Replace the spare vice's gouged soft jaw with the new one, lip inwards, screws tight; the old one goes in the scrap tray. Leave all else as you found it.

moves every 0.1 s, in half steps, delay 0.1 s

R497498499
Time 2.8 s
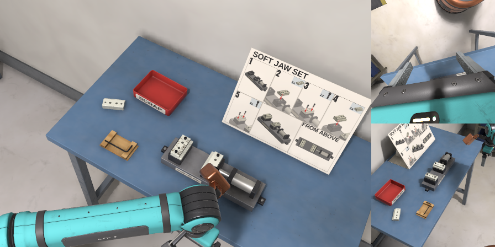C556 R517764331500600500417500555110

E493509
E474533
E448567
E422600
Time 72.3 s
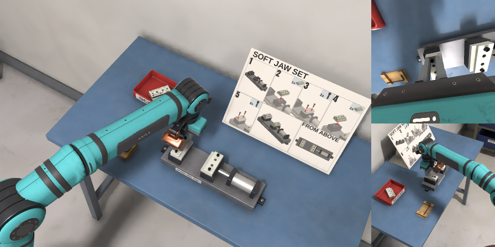C556 R516790429499600500586501450013

R476498495
R466496466
R479496457
R498496469
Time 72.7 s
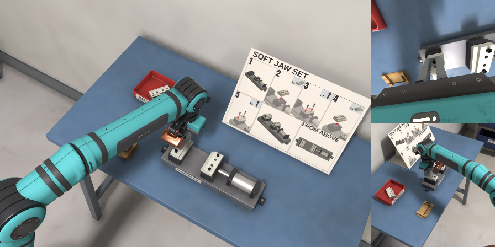C556 R513790426500600500586500450013

R518496503
R529498534
R517498541
R498498529
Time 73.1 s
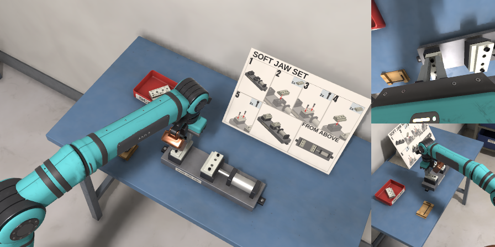C556 R516790429499600500586501450013

R476498495
R466496466
R479496457
R498496469
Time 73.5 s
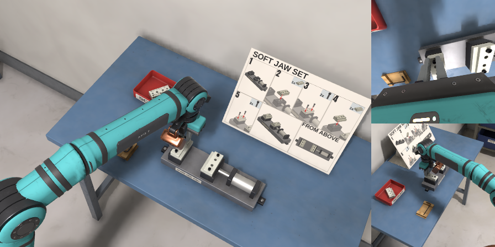C556 R513790426500600500586500450013

R518496503
R528498532
R517498541
R497500527
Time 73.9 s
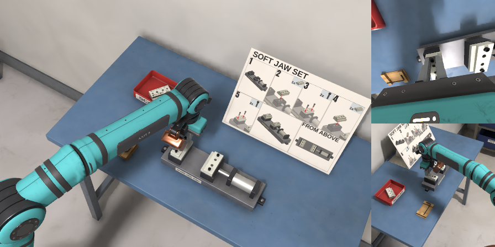C556 R516790429499600500586501450014

R476498495
R466494466
R479496457
R497496467
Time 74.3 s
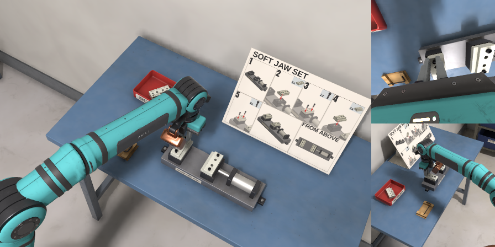C556 R514790426500600500586500450013

R517498502
R528500532
R517500541
R497500532
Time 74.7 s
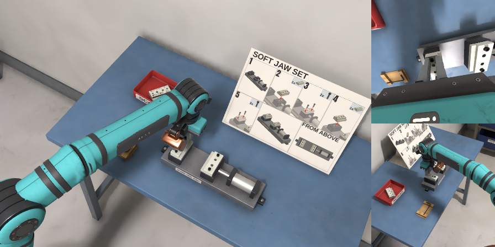C556 R516790428499600500586501450014

R484500509
R477498488
R486496480
R491496477
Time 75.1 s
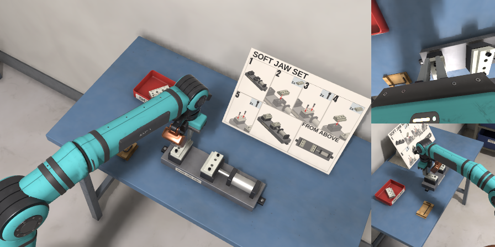C556 R515790430501600501587500450014

R491496477
hold
R498498497
hold
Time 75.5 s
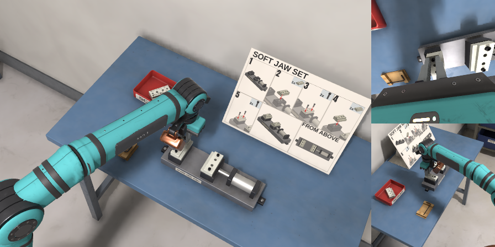C556 R514790427500600501586500450013

hold
hold
R502496496
R509496495
R514498504
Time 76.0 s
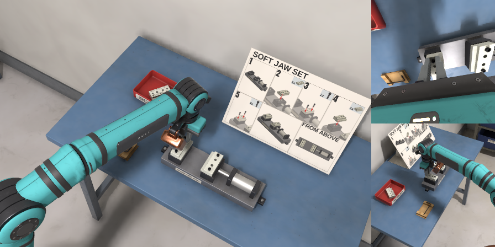C556 R515790427500600500586500450013

R515498517
R506498522
R489498518
R474498492
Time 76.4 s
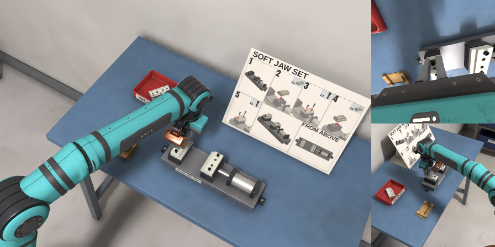C556 R516790430499600500586501450013

R466496466
R478496455
R493496460
R515496498
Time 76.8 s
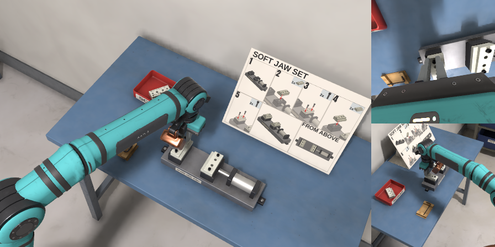C556 R513790426501600501587500450013

R531500533
R519500545
R504502539
R484500509
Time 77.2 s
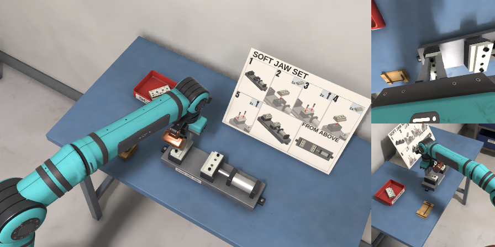C556 R516790430499600499587501450013

R476496486
R485496479
R490496476
R491496477
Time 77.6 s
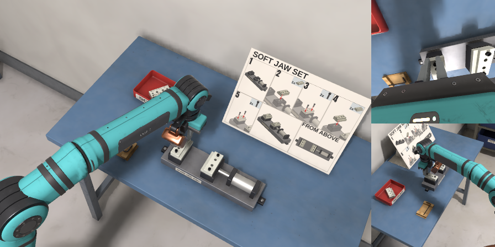C556 R515790429501600501587500450014

R490496478
R482498469
R473498458
R467496447
